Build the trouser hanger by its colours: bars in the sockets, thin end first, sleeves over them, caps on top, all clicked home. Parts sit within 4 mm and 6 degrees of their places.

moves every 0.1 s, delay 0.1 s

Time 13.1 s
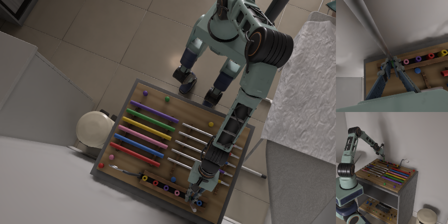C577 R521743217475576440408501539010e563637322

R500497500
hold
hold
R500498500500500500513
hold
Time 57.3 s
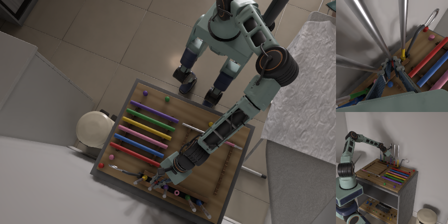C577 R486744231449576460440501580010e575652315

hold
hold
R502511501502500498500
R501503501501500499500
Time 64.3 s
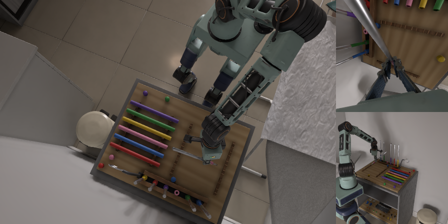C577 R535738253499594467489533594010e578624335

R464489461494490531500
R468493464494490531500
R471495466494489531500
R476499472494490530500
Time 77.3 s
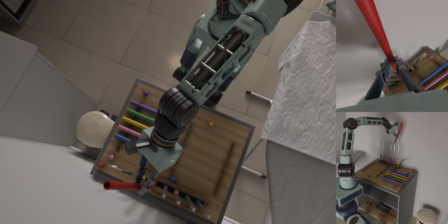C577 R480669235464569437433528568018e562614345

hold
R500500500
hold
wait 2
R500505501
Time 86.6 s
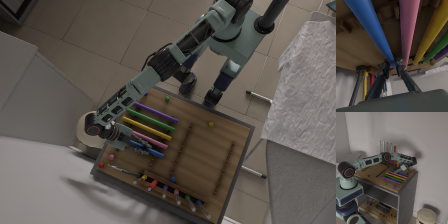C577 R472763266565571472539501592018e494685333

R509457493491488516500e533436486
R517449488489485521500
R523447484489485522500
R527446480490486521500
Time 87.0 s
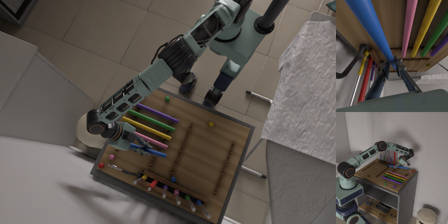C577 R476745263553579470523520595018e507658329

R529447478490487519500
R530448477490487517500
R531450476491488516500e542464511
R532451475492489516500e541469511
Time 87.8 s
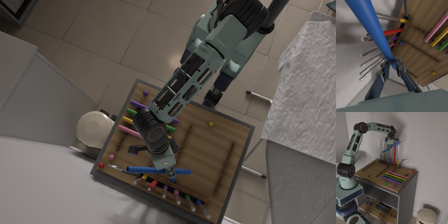C577 R503701243519589458469546583018e545621338

R533455468489488518500
R533456466488486520500
R531459465487485521500
R525467466487484522500
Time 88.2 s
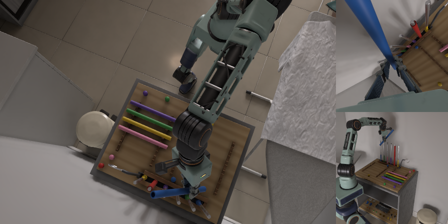C577 R518681229504584446441545567018e556615344

R518477468486484523500
R509489476488487519500
R503497484491490514500
R500501492495494508500
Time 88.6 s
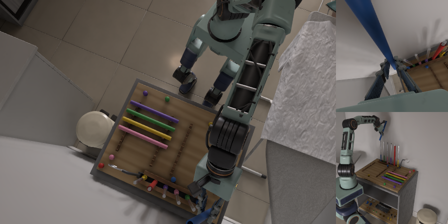C577 R526670216492572431416532543018e562614346

hold
hold
hold
R499500500
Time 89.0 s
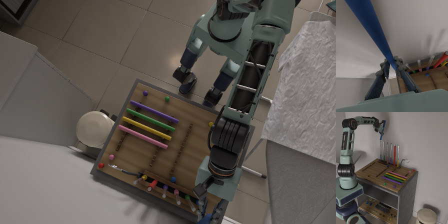C577 R526671214491568427411528537018e562613347

hold
hold
hold
R500502500500501500500
R499505499
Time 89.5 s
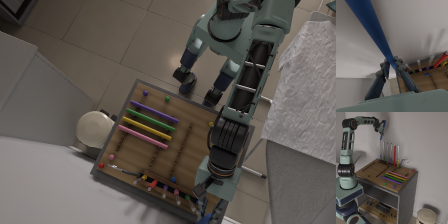C577 R526671214491568427412528537018e562613347

R499506499
R500505500
R501504500
R502503499
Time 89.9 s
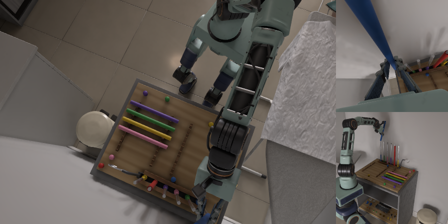C577 R526673214490568427412528538018e562614346

R503503498
R504502498501500501500
R507501497503500507500
R511500496506500514500
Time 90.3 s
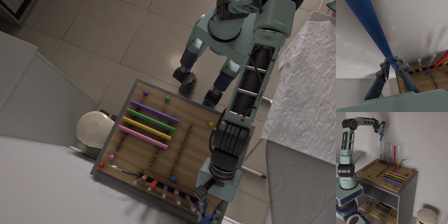C577 R527674213489569428411526538018e563614345

R513502495507500517500
R511503495507500516500
R506502497504500510500
hold
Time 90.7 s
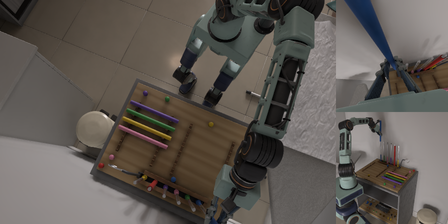C577 R532675211474571435408502539018e573619341

hold
R500500500
hold
hold
R500512500e506503498
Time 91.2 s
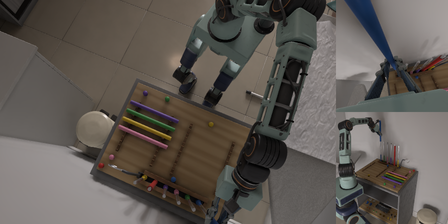C577 R531675211473571435408501539018e575619340

R500526500e507505496
R500539500e505506495
R500546500e503507492
R500549500e502509490
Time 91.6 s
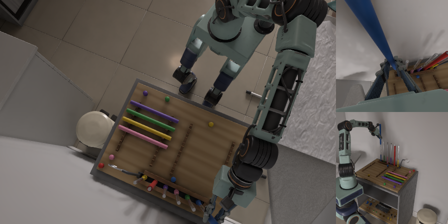C577 R532688211473571435408501539018e577621339

R500548500
R500549501
R500549500
R500548500
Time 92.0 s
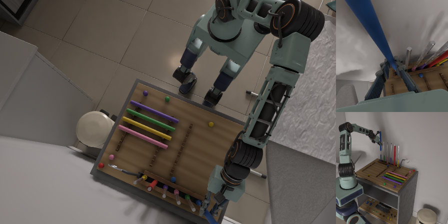C577 R532709211472571435408501539018e577626334

R500548500
R500549501
R500546500
R500535501
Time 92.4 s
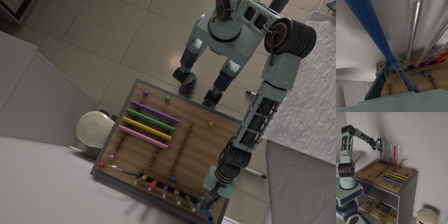C577 R532730211472571435408500540018e576633327

R500524501
R501513501
R500508500
hold
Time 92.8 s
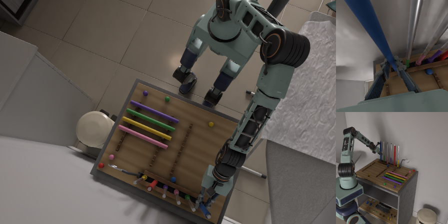C577 R532740211472571435408500539018e575638323

hold
hold
R500501500500500500510
hold
hold
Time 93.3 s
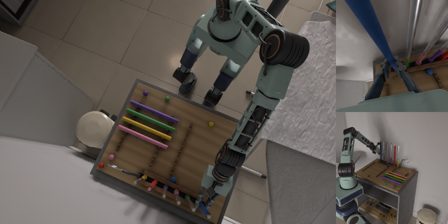C577 R532740211472571435408501539018e574639323

hold
R502499503
R504499509
R507500517501501499500
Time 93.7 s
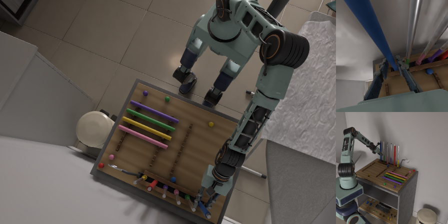C577 R532741211472571435408500539028e575639323

R509500524502503496500
R506500526504507490500
R497501524507512483500
R486503524509516477500
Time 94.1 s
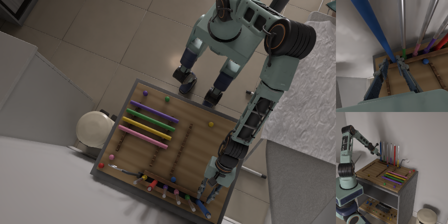C577 R535740221474574438411506544028e575633327

R477504527510518474500
R470504532511518474500
R463504536511518474500
R459505539510518473500e452500504
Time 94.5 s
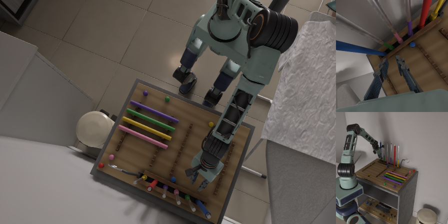C577 R526742233490589455431527567028e560628329

R455506541510517473500
R453507541510517474500
R451508542511518474500
R453509541511518474500
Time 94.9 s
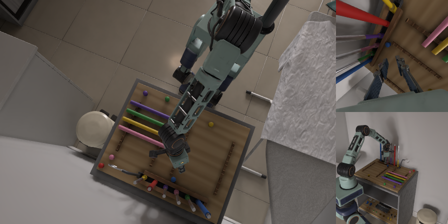C577 R508744250516593468465536586028e539630331

R455509539510517474500
R459509536510517474500
R463510532510518475500
R470512526510518475500
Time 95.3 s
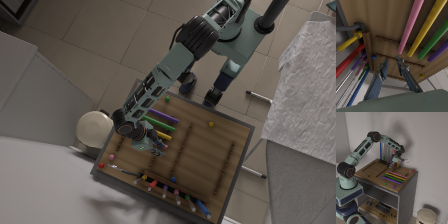C577 R488747267545586474503528596028e515643332

R478512520510517474500
R486510513508515478500
R493508506506511484500
R498504502504507491500
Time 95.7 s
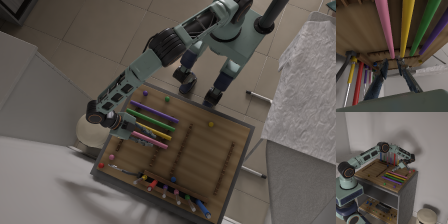C577 R477752276567569471534507594028e496663337

R499503500502503496500
hold
hold
hold
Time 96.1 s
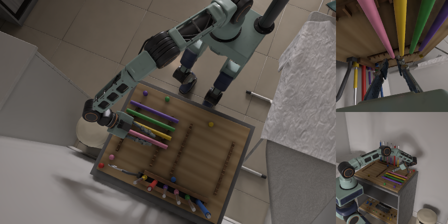C577 R476753276571564469540500592028e493669338

hold
R501510500
R501520500
R500523500500499500500
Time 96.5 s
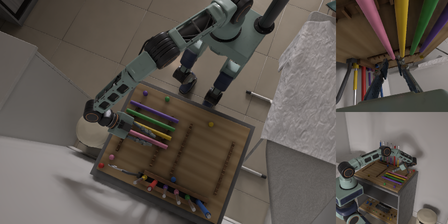C577 R476756276571564470540500592028e493669338

R500519500
R500514500
R500509500
R500505500
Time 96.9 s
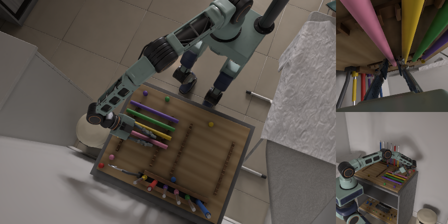C577 R476763276571564470539500592028e492676338

R500503500
hold
hold
R500499500500500500487
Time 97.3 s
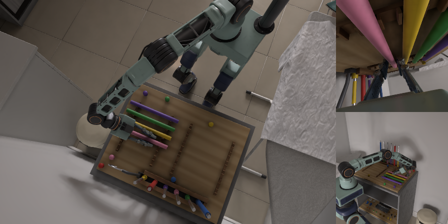C577 R476765276571564470539500592028e492677337

hold
R500500500
R500500500500500500494
hold
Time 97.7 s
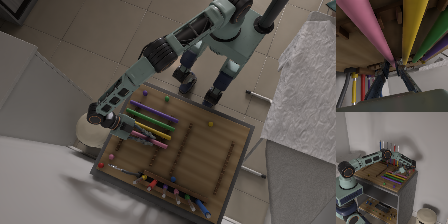C577 R476764276571564470539500592018e492677337

hold
R500489500499500501500
R500476499498498503500e509476497
R503461496496494512500
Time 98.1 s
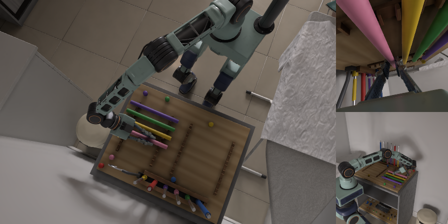C577 R476761276570564469539502592018e492675338

R507452491494489519500
R511444485493487523500
R513443481493488523500
R515442477493488521500
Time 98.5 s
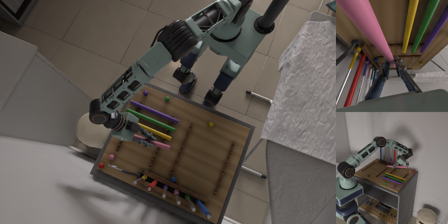C577 R480740271554579472522520596018e505650335

R517442475493489519500
R517444473494490518500
R518445472494490517500
R519446470494490517500
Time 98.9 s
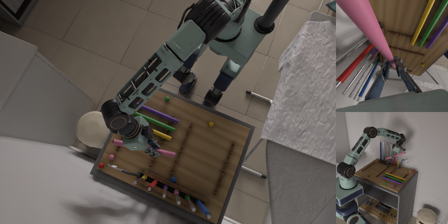C577 R487715261534589470498532595018e523629338

R519447469493490518500e534481506
R518448468493490518500e532485504
R518448466493490519500
R518450464492489521500
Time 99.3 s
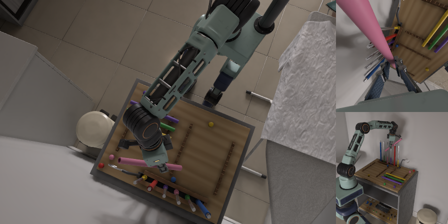C577 R496692247514593465474538589018e538621341

R517452462491488523500
R514459462491487524500
R509468463490486525500
R504483470491487523500
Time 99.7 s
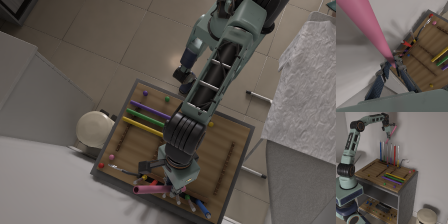C577 R502673231489588454445534577018e548618341

R500495479493490518500
R499501489496495510500
R499501497
hold
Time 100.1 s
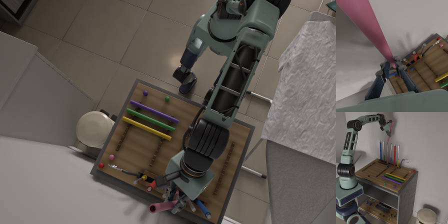C577 R503670223477580444430526567018e554617342

hold
hold
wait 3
R500501500
hold
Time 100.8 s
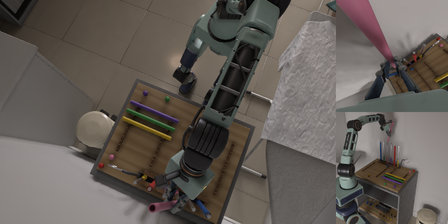C577 R502670223477580444430526567018e554616342

hold
hold
R500503501
R500506501
R500507500
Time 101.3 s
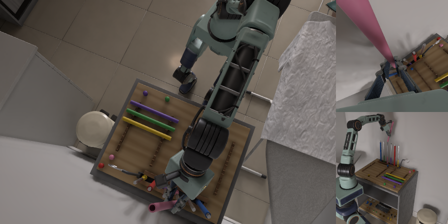C577 R502671223477580445430526567018e554616342

R501505500
R502504500
R502503499
R503502499
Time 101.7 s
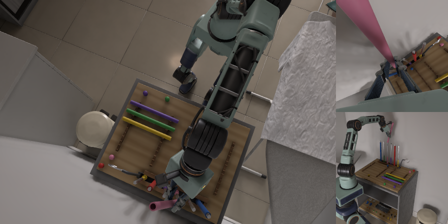C577 R503673224477580444430526567018e555616342

R504502498501500501500
R507501497503500507500
R511501495506500513500
R513503494507500517500
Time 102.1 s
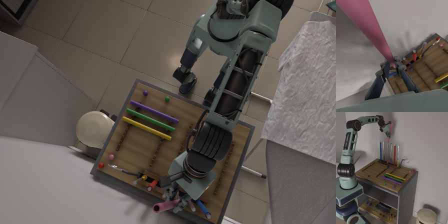C577 R504674223473580446429522567018e557617341

R511504495507500516500
R506502497504500510500
hold
R499500501
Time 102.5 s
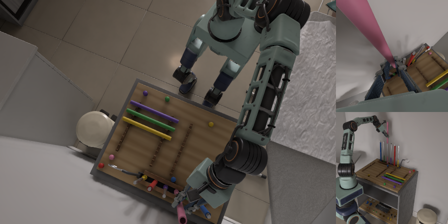C577 R509675221456577453427500568018e567621336

hold
R501501500
R500507500
R500516500
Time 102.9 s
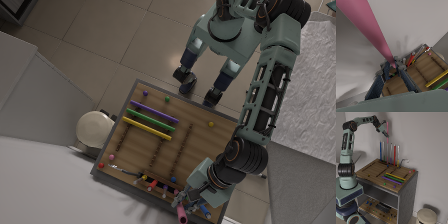C577 R508675221457577453427500568018e567621337

R500529500
R501540500
R501545500
R500545500
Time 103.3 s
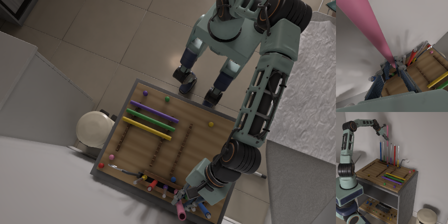C577 R508687221456577453427500568018e568622335

R500545500
R500546500
R500546500
R500545500
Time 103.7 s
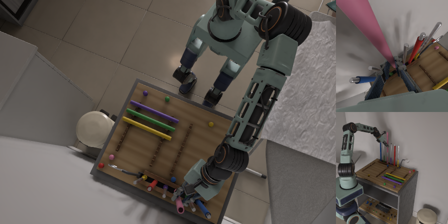C577 R508708221456577453427500568018e570627331

R500545500
R500545501
R500542501
R500537500
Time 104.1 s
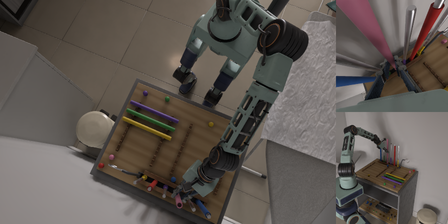C577 R508727221456577454427500569018e571635325

R501526500
R501516500
R500509501
R500506500
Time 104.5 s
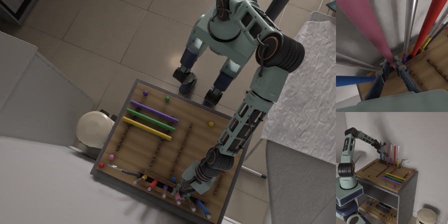C577 R509740221456577453427500569018e572641321

hold
hold
R500501500500500500500
hold
hold
